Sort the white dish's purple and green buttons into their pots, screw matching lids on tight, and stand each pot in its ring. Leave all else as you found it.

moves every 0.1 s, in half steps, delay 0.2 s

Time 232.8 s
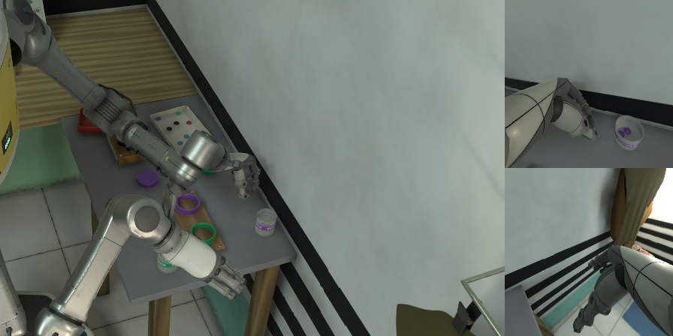C542 R518786489530586541581500441104t509490633i525612635m507613635r489613631e432793431 L542821581539590481454501411002t518462623i519436624m507452570r489454562e442797623

L530518454490500482500
L513512479493500490500
L501504497
L497500503t500495498
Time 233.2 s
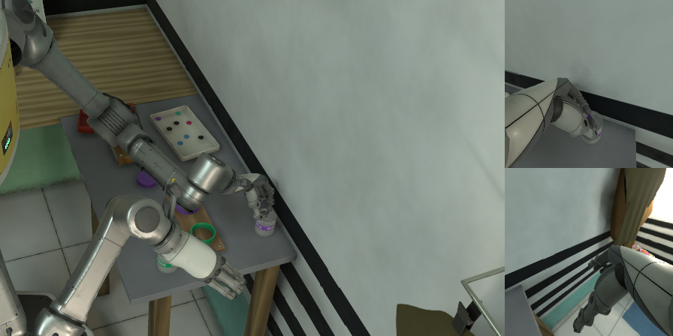C542 R518786489530586541581500441104t509490633i525612635m507613635r489613631e432793431 L551824567549584476455500411002t518462623i519436624m507452570r489455562e447796611

Lt500496498i500504498m500500501r500500501
Lt500496498m500500502r500500502
Lr500501502
L498498505t500496499m500501502r500501502
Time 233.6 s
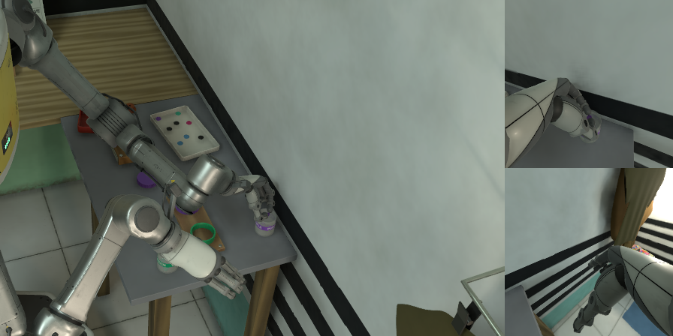C542 R518786489530586541581500441104t509490633i525612635m507613635r489613631e432793431 L551824567550583475455500411002t518462623i519436624m507452570r489455562e446796611

hold
L498498505
L497498503
hold
